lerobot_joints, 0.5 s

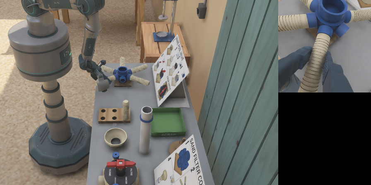R joints 21 69 128 -48 -43 156, 429 -13 56, 39 40 -83, 72 -69 0, 32. Torso joints 398. Base. Camera 898 -1352 1192, -15 74 -65, 97 22 3
{"j1.pos": 20.5, "j2.pos": 69.0, "j3.pos": 128.2, "j4.pos": -48.1, "j5.pos": -43.5, "j6.pos": 156.4, "grip.pos": 35, "t1.pos": 398.5, "forward.pos": 0.0, "left.pos": 0.0, "turn_left.pos": 0.0}

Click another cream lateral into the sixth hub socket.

{"j1.pos": 20.4, "j2.pos": 69.0, "j3.pos": 127.9, "j4.pos": -48.3, "j5.pos": -43.2, "j6.pos": 156.8, "grip.pos": 58, "t1.pos": 398.4, "forward.pos": -0.1, "left.pos": -0.2, "turn_left.pos": 0.0}
